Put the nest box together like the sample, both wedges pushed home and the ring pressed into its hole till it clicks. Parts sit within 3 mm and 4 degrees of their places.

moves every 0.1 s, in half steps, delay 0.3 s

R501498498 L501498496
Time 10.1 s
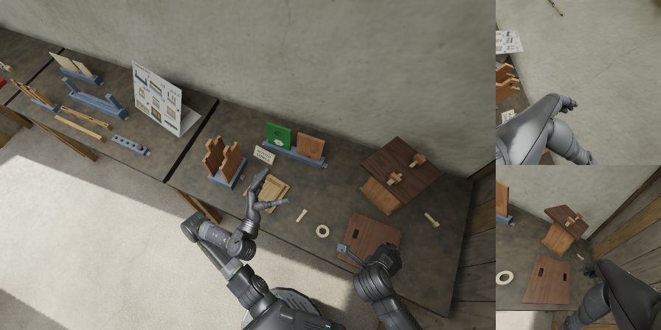C563 R570736273500600500577500564096t515488623i521606624m504606625r487607622l472604602e589712191 L497699326587484548549506413096t515512623i521394624m504394625r487393622l472396602e415757308

hold
Li501500500r500511501l500502501
Li502500500m501500500r500542494l502524507
Lm502500500r502564467l506554496
Li502500500r503552448l507562468
Lr502524454l504539454
Lr501504475l502513462
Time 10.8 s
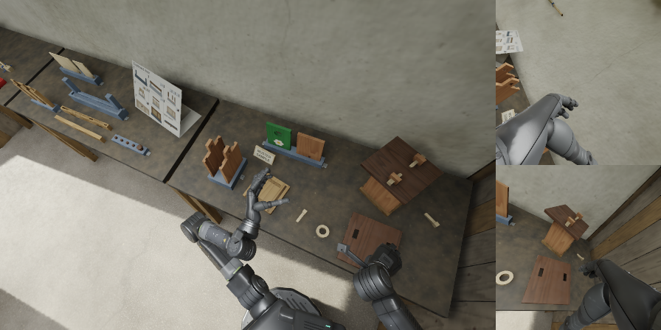C563 R570736273500600500577500564096t515488623i521606624m504606625r487607622l472604602e589712191 L497699325587485548549506413096t515512623i522395624m504394625r487421621l473409608e415757308

Ll500499483
Lr500500498
Lr500500498
Ri501500500r500489501l500498501 Ll501500499
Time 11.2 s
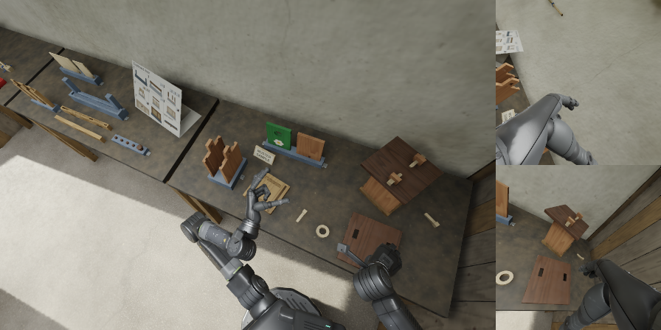C563 R570736273500600500576500564096t515488623i521606624m504606625r487607622l472604602e589712191 L497699325587485548549506413096t515512623i524395624m506394625r490460569l478461563e415756308

Ri502500500m501500500r500458494l502476507
Rm502500500r502436467l506446496
Rm502500500r503448447l507438468
Ri501500500r502476454l504461454
Rr501496475l502487462
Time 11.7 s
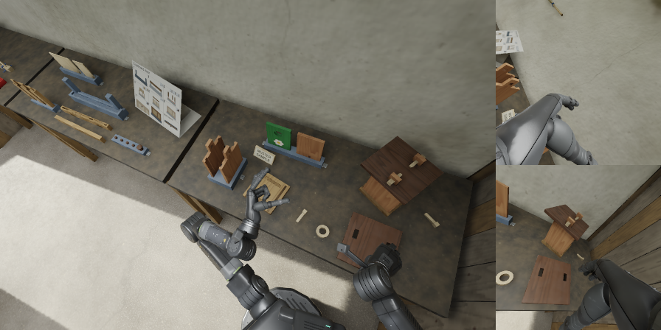C563 R570736273500600500576500564096t515488623i522605624m504606625r487592623l472599605e589712191 L497699325587485548549506413096t515512623i524395624m506394625r490460566l479461560e415756308

Rr500500493l500501483
hold
Rr500500498l501500498 B499502500
B498506501
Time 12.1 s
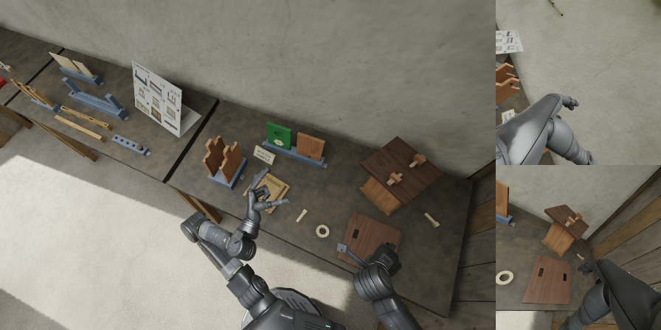C563 R570736273500600500576500564096t515488623i524605624m506606625r490540570l478539566e589712191 L497699325587485548549506413096t515512623i524395624m506394625r490460566l479461560e415756308

R499498497 B495513502
L496498501 B492520503
B490527504
B488534505
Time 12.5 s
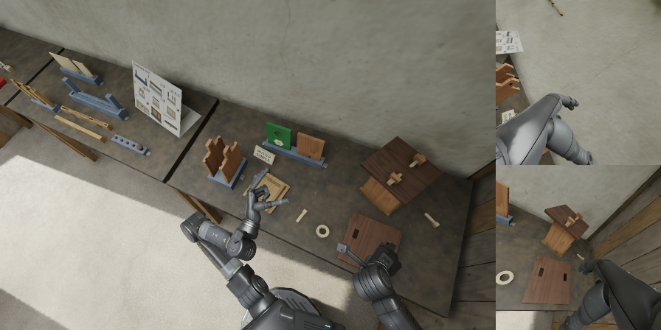C563 R570736273500600500576500564096t515488623i524605624m506606625r490540567l479539560e588712192 L497699326587485548549506413096t515512623i524395624m506394625r490460566l479461560e414757309

B485540505
B483544506
B481549507
B479554508
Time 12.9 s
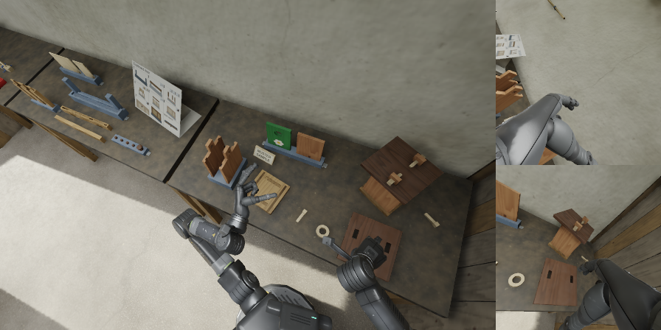C563 R559736280500600500576500565096t515488623i524605624m506606625r490540566l479539560e579712199 L485699331586485549550506414096t515512623i524395624m506394625r490460566l479461560e403757313

B478558507
B477561508
B476563509
B475566509
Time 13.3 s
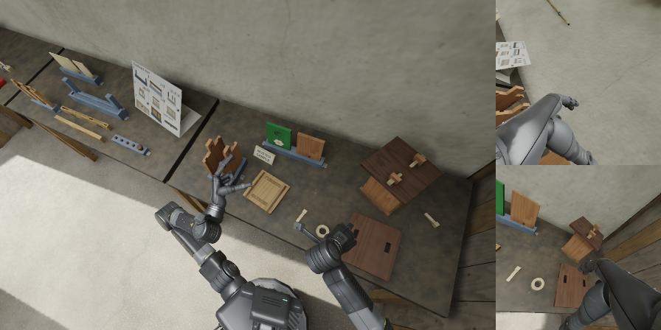C563 R539736291500600500574500567096t515488623i524605624m506606625r490540566l479539560e560712210 L464699341585485550552506415096t515512623i524395624m506394625r490460566l479461560e382757322

B475567509
B474567509
B474567510
B475566509
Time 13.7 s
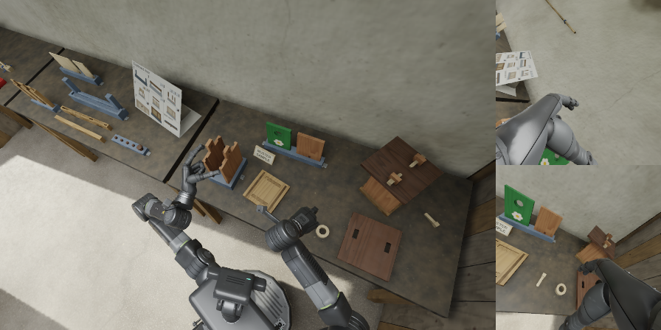C563 R512736306500600500573500569096t515488623i524605624m506606625r490540566l479539560e535712225 L436699354584485552554506416096t515512623i524395624m506394625r490460566l479461560e355757332

B475565509
B476562508
B477559508
B479556508
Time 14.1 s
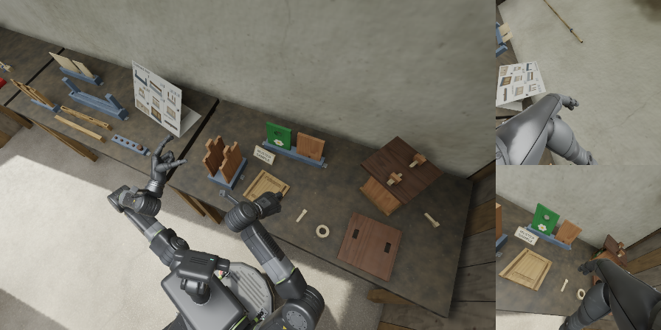C563 R487736319500600500571500570096t515488623i524605624m506606625r490540566l479539560e509712240 L409699365583485554556506417096t515512623i524395624m506394625r490460566l479461560e325756343

B480552508
B482547507
B484541506
B487536505
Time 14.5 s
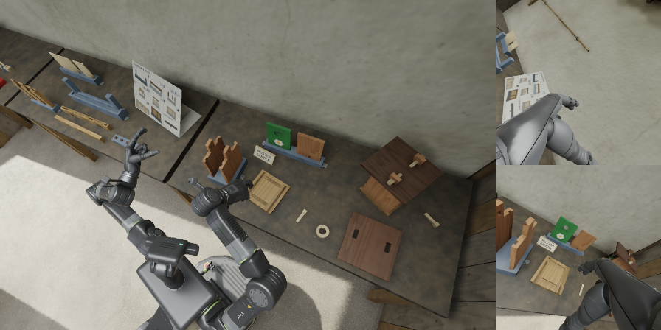C563 R457736333500600500569500572096t515488623i524605624m506606625r490540566l479539560e485712253 L378699377581484556558506419096t515512623i524395624m506394625r490460566l479461560e299756351

B489530504
B491523503
B493517502
B496511501
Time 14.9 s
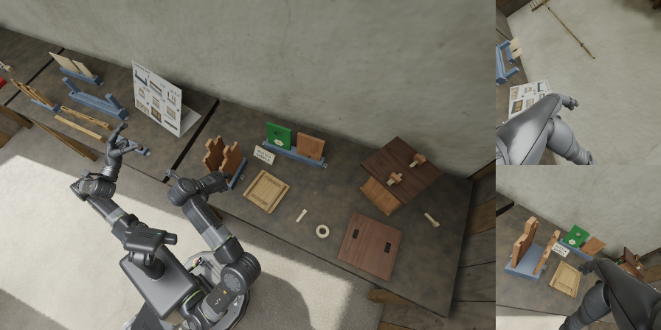C563 R438736341500600500568500573096t515488623i524605624m506606625r490540566l479539560e467712262 L358699384580484558559506420096t515512623i524395624m506394625r490460566l479461560e279756357

hold
hold
hold
hold
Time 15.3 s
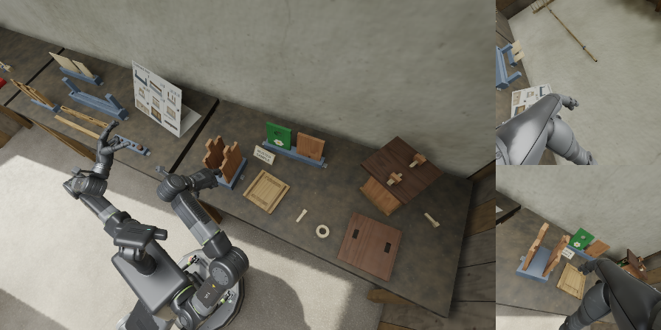C563 R430736345500600500568500574096t515488623i524605624m506606625r490540566l479539560e459712266 L350699387580484558560506420096t515512623i524395624m506394625r490460566l479461560e271756359

hold
hold
R499494496 L499494496
R500484494e499492502 L500484494e496488494
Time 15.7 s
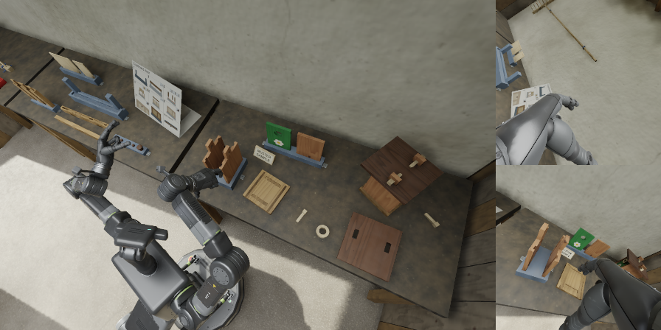C563 R430736345500600500568500574096t515488623i524605624m506606625r490540566l479539560e459712266 L351699387580485558560506420096t515512623i524395624m506394625r490460566l479461560e271756360

R500470494e499482504 L499470491e491474490
R498460493503500499500e495470502 L497460490503500499500e488462487
R498454495e494464500 L496454492e487452484
R499446496e490458498 L498446495e485442482
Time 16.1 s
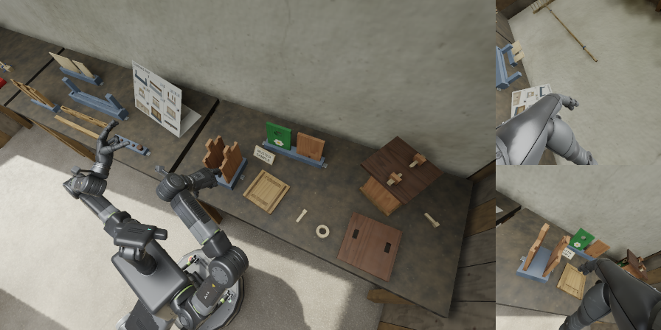C563 R430735345500600500568500574096t515488623i524605624m506606625r490540566l479539560e459712266 L350698387580485558560506420096t515512623i524395624m506394625r490460566l479461560e271756359

R501440498e485454499 L501438496e486434480
R503446497e488456498 L503446499e487440483
R503454499e490458498 L503452499e488446485
R503454499e491456497 L503454499e490448488
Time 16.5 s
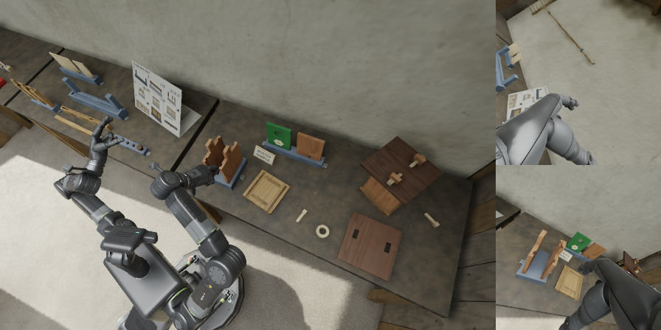C563 R429725344501600501567499574096t515488623i524605624m506606625r490540566l479539560e457705266 L349689386580483558560507420096t515512623i524395624m506394625r490460566l479461560e268746356

R502454501e490456498 L503452499e490446488
R503452499e491456497 L503452499e490446488
R503452499e490456498 L503450499e490444488
R503454499e492456497 L503454499e493448491
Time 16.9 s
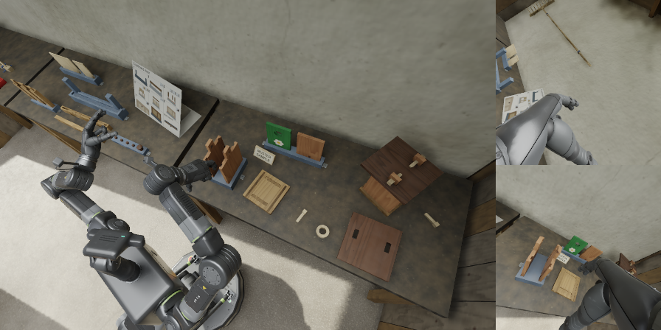C563 R429715344501600501568499574096t515488623i524605624m506606625r490540566l479539560e456696265 L349679386580483558560507420096t515512623i524395624m506394625r490460566l479461560e265734352

R503456499e492456499 L504454499e493446491
R504454499e492456499 L504452499e493446491
R504456499e492456499 L504454499e495448492
R504454499e492456499 L504454501e496450494
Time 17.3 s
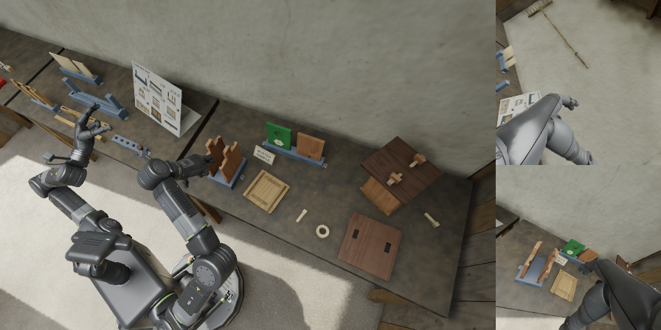C563 R429706344501600501568499574096t515488623i524605624m506606625r490540566l479539560e454688264 L349670386580483558560507420096t515512623i524395624m506394625r490460566l479461560e263722349

R504456501e493458502 L504456499e496450494
R504454501e493456502 L504452499e496448494
R503454499499500502500e493456502 L504454499499500502500e496450494
R504458499e496458501 L504454501e497454497
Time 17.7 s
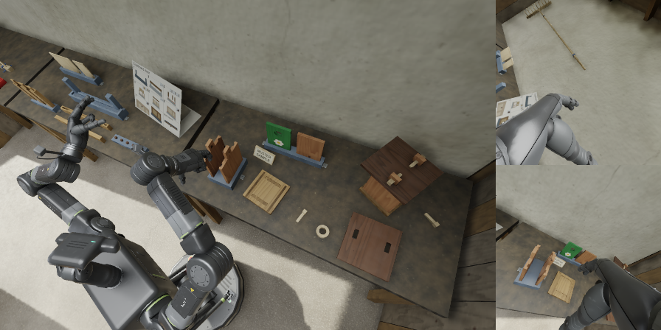C563 R429698344501600501568499574096t515488623i524605624m506606625r490540566l479539560e453679264 L349661386580484558560507420096t515512623i524395624m506394625r490460566l479461560e262712348

R504458499e497460503 L504456501e497454497
R504458499e497458503 L504456501e498456499
R503456499e497458503 L504456499e498454499
R503458499e499458504 L504458499e499458502
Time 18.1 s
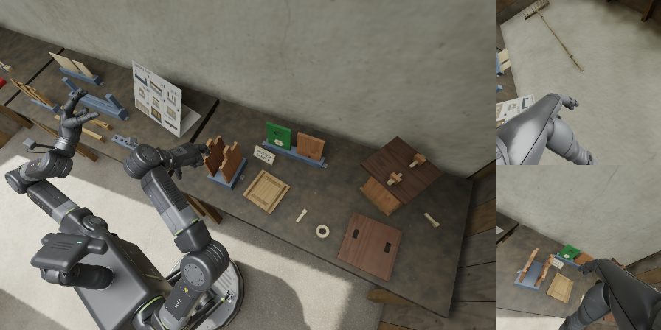C563 R429690344500600500568500574096t515488623i524605624m506606625r490540566l479539560e452671264 L349653387580484558560507420096t515512623i524395624m506394625r490460566l479461560e261701346

R504466499e503462503 L504464499e500464506
R504476499e503470503 L504476499e500476506
R504488499e501486504 L504488499e501490504
Le499500502
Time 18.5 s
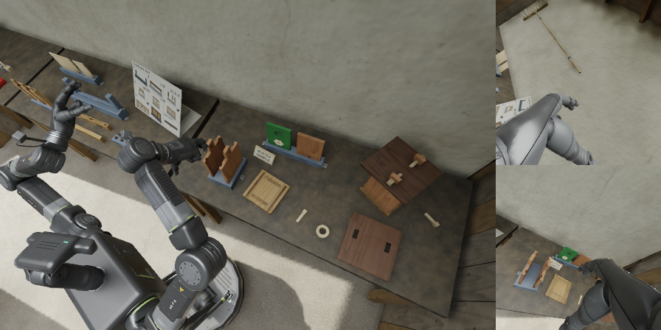C563 R429681345500600500568500574096t515488623i524605624m506606625r490540566l479539560e452663264 L350644387580484558560507420096t515512623i524395624m506394625r490460566l479461560e261692346

hold
hold
hold
R498498499499500502500
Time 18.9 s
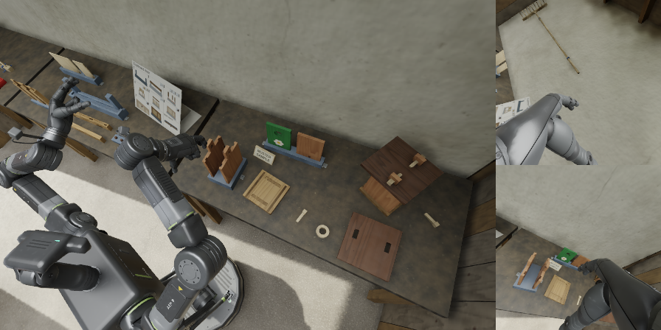C563 R430678345500600500568500574096t515488623i524605624m506606625r490540566l479539560e453659264 L350641388580484558560507420096t515512623i524395624m506394625r490460566l479461560e261689346

R490504503501498509500
R480512508503496516500
R470518512506494525500e511516506
R458522516508492537500e515520506
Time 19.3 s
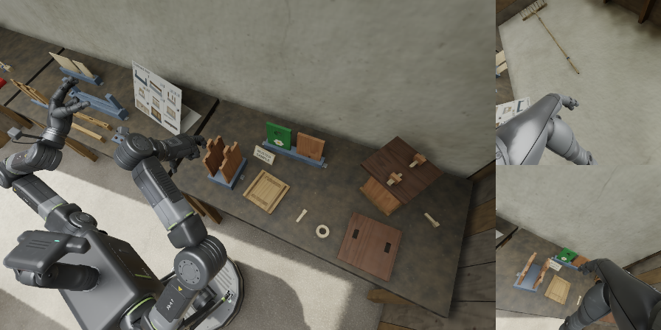C563 R430678345500600500568500574096t515488623i524605624m506606625r490540566l479539560e453659264 L350641387580484558560507420096t515512623i524395624m506394625r490460566l479461560e261689346

R447524517509492546500e521528508
R434522516507492556500e524534511
R425516513508494567500e526538512
R417504510506496577500e531546509
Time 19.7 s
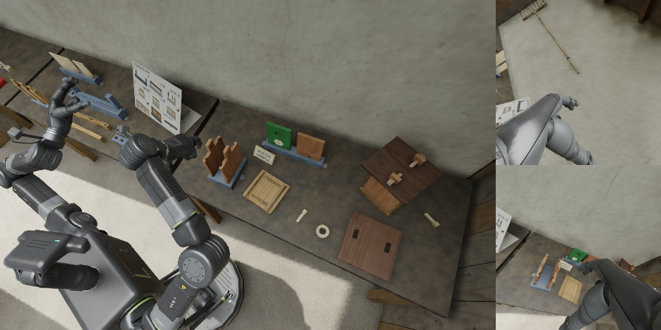C563 R423681348484599503564508576096t515488623i524605624m506606625r490540566l479539560e455662265 L350641387580484558560507420096t515512623i524395624m506394625r490460566l479461560e261689346

R413490504503498586500e533554510
R413472500499500596500e533560510 L501496496
R421454495493504606500e537568505
R438432490486506614500e534570506
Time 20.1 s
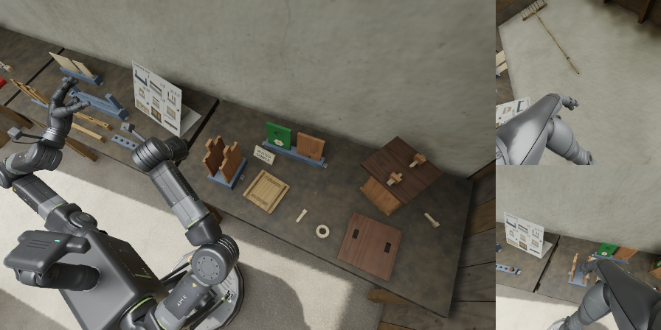C563 R409684351450587506555526579096t515488623i524605624m506606625r490540566l479539560e460670267 L350641387580484558560507420096t515512623i524395624m506394625r490460566l479461560e261689346

R460412487479506622500e533572503
R489394490470508628500e533578497
R521386495465508630500e530576494
R552384502460506628500e523568496
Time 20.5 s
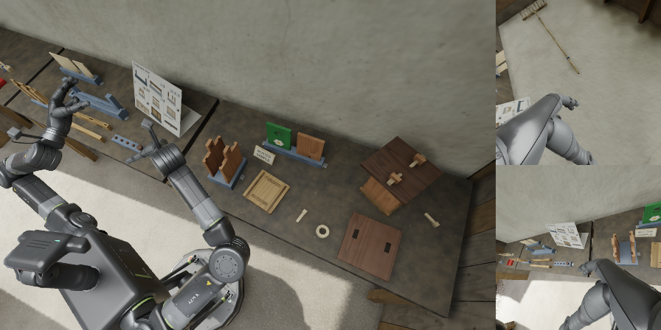C563 R389674350405530505523560577096t515488623i524605624m506606625r490540566l479539560e467682268 L350641387580484558560507420096t515512623i524395624m506394625r490460566l479461560e261689346

R579394512458506625500e521560490
R599408521457506616500e517552489
R610428530458506608500e512538491
R618448539459508600500e510530491
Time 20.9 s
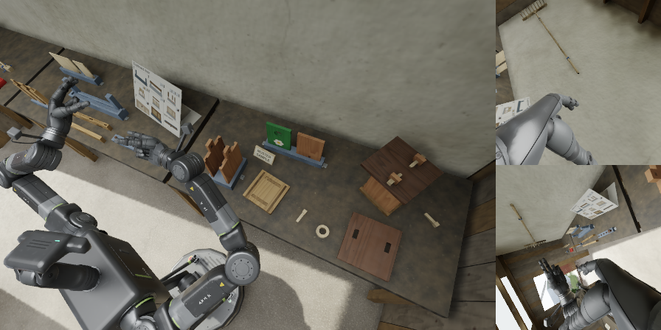C563 R391650350415449513467572561096t515488623i524605624m506606625r490540566l479539560e473696267 L350641387580484558560507420096t515512623i524395624m506394625r490460566l479461560e261689346

R617470547457510589500e507520492
R612490549455512582500e504508495
R603510550454514575500
R592532551450514567500
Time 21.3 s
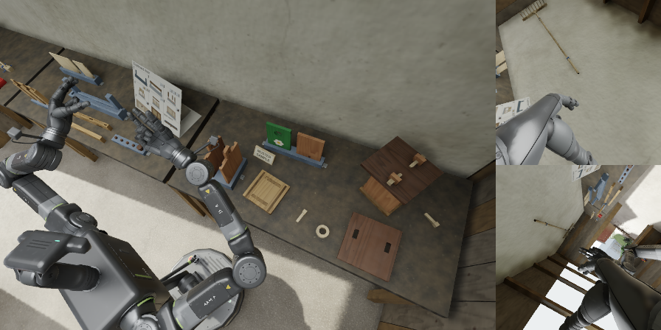C563 R414634357469412537424546546096t515488623i524605624m506606625r490540566l479539560e475703265 L350641387580484558560507420096t515512623i524395624m506394625r490460566l479461560e261689346

R583546547448512562500e501496496
R572564543445510557500e500496500
R558582538442508553500e499498502
R548588531441506551500e501496498
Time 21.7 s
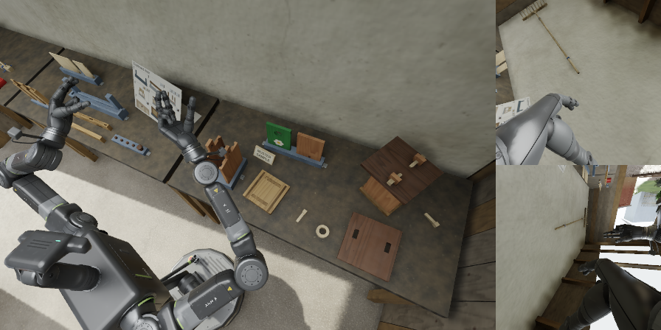C563 R436636369517425564412517544096t515488623i524605624m506606625r490540566l479539560e476703264 L350641387580484558560507420096t515512623i524395624m506394625r490460566l479461560e261689346

R539596521440504546500e501498498
R531602509437504543500e501500498
R526608499436504541500e501500498
R519604488438502537500e500502500
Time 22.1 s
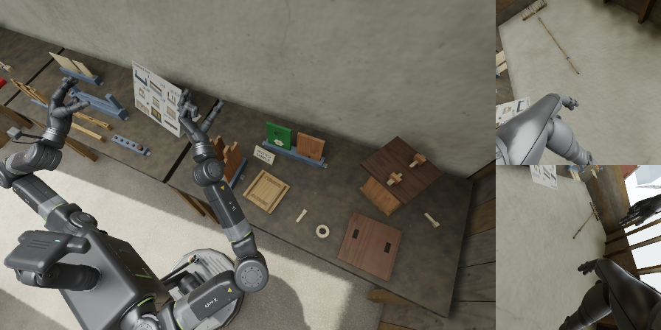C563 R449652378543465584411501546096t515488623i524605624m506606625r490540566l479539560e477703263 L350641387580484558560507420096t515512623i524395624m506394625r490460566l479461560e261689346

R518600481439500533500e499506502
R513588475445498529500e498508506
R512576473451498524500e497506508
R509564469458498521500e499510504
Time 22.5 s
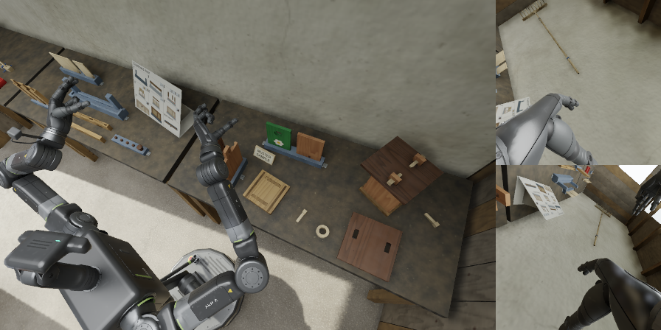C563 R455675379548514587413497548096t515488623i524605624m506606625r490540566l479539560e477703262 L350641387580484558560507420096t515512623i524395624m506394625r490460566l479461560e261689346

R509554469463498519500e499512504
R507544470469496514500e498510506
R505532474474496512500e497502508
R504526478479496510500e497502508
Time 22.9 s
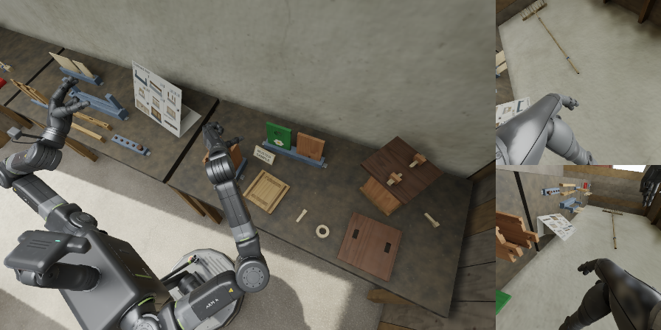C563 R456692374541550576412498548096t515488623i524605624m506606625r490540566l479539560e477705263 L350641387580484558560507420096t515512623i524395624m506394625r490460566l479461560e261689346

R502520482485498507500e499504504
R501514485490498505500e499504504
R501504492495500502500
R502500494
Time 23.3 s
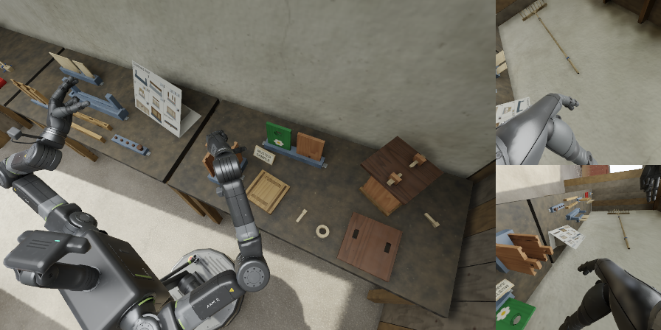C563 R457701368534567566411499546096t515488623i524605624m506606625r490540566l479539560e477707264 L350641387580484558560507420096t515512623i524395624m506394625r490460566l479461560e261689346

hold
hold
hold
hold
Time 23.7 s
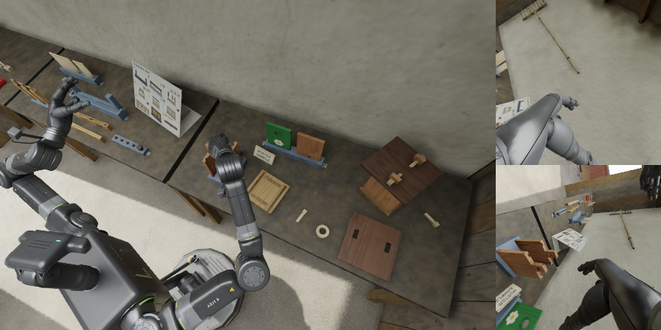C563 R457703367532571563411500545096t515488623i524605624m506606625r490540566l479539560e476708264 L350641387580484558560507420096t515512623i524395624m506394625r490460566l479461560e261689346

hold
R502496494
hold
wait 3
L501500498499500502500
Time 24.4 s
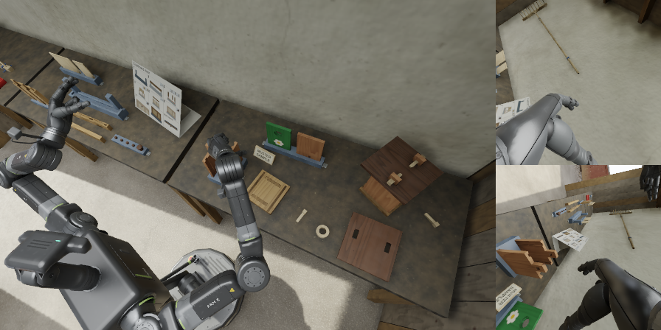C563 R457703366532571563411500545096t515488623i524605624m506606625r490540566l479539560e477708263 L350641387580484558560507420096t515512623i524395624m506394625r490460566l479461560e261689346

L501504503499500504500
L500512506497500508500
L500520513497500514500
L500530517495500519500
L503540522496502524500e500534513
L506550524495504530500e502538513
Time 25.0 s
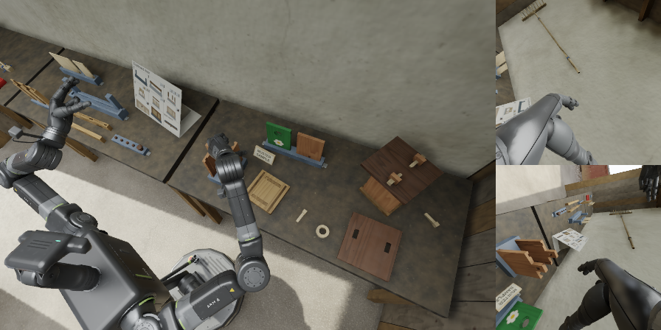C563 R457703366532571563411500545096t515488623i524605624m506606625r490540566l479539560e477707264 L350642388580487558560507420096t515512623i524395624m506394625r490460566l479461560e261690347

L513558524496506535500e505548521
L520564522496510539500e512552526
R503498497 L529570519497514544500e517554530
L541574515499520549500e524556532
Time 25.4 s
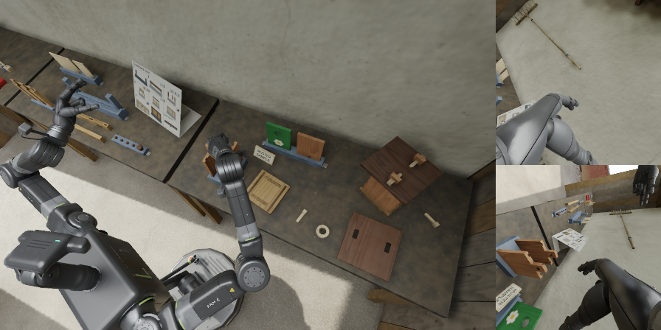C563 R457702366532571563411500545096t515488623i524605624m506606625r490540566l479539560e477707263 L350650393582501558557514419096t515512623i524395624m506394625r490460566l479461560e261696349

L553580507502526552500e530556534
L565580498505532555500
L578578486511538557500
L586572474518542560500e476402461
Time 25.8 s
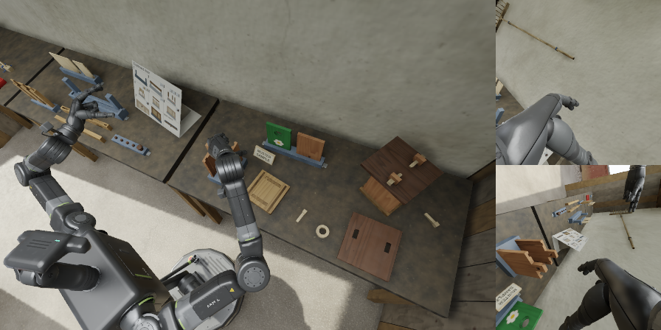C563 R457703366532571563411500545096t515488623i524605624m506606625r490540566l479539560e477707263 L354663397583523552546525415096t515512623i524395624m506394625r490460566l479461560e264706355

L594566458525548560500
L603562446532554559500e521368472
L608558437538558559500e543396499
L607552428543562556500
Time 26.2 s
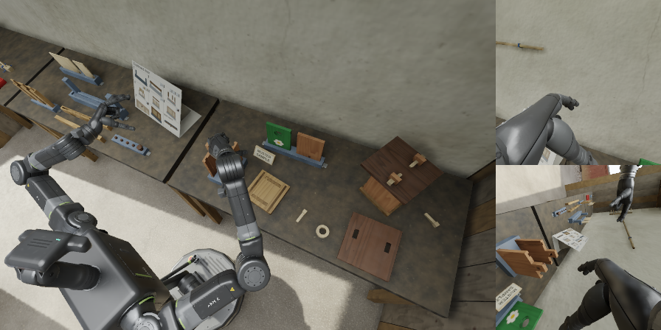C563 R457703367532571563411500545096t515488623i524605624m506606625r490540566l479539560e477707263 L369682395577554533508543410096t515512623i524395624m506394625r490460566l479461560e262700352

L604544421548564554500e570422517
L596536414554564550500
L589534407557564547500e584426509
L581530406561564544500e586438510
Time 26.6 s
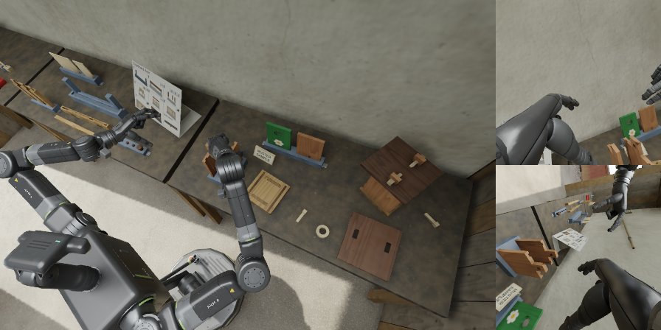C563 R458703366532571563411500546096t515488623i524605624m506606625r490540566l479539560e477707263 L388695384561576523457556429096t515512623i524395624m506394625r490460566l479461560e270678350

L574528408562562540500
L563526415562558535500e582448498
L553524419559554532500
L544522427555550529500e571462492
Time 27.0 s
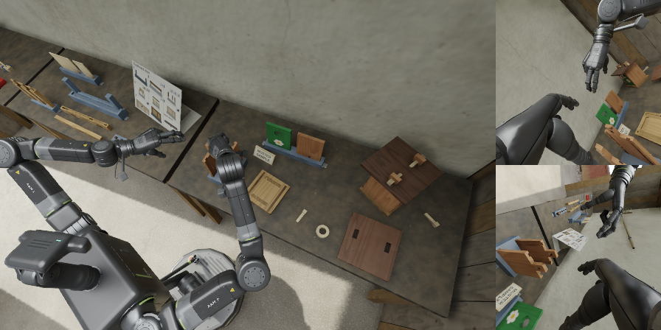C563 R458703366532571563411500546096t515488623i524605624m506606625r490540566l479539560e477707263 L405703368545583532418553478096t515512623i524395624m506394625r490460566l479461560e286663352

L537520435551544525500
L531518445545540523500e555478495
L523516455538534518500
L518514464531528514500
